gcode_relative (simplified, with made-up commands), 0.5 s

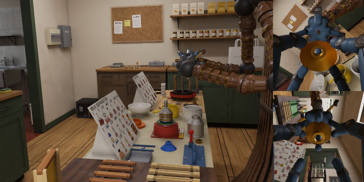R 426 -65 1191, -1 100 0, 71 1 71, 100, tips 0 -60 179, 60 0 179, 0 60 179, -60 0 179. L 424 18 1190, 2 -100 0, -100 -2 0, 73, tips 0 46 178, 46 0 178, 0 -47 178, -47 0 178. Base. Camera 382 1612 1337, 22 -96 -19, -98 -22 -3

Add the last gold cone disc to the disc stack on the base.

T1 G91 G1 X-1.0 Y3.8 Z0.7 A0.0 B0.0 C0.0 S100.0
T2 G91 G1 X-0.8 Y1.4 Z0.6 A0.0 B0.0 C0.0 S58.8
